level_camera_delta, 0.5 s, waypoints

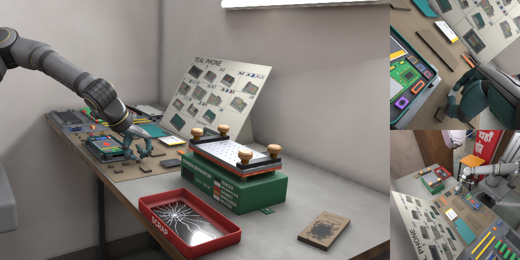R -139 345 921, 0 100 -1, 84 0 54, 5, tips 14 26 90, 15 50 91, 5 37 59. Base. Camera 353, 1 26 96, 100 -4 0

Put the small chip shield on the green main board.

R456465528500500500498t500500499i500499500m500500500 B500500500
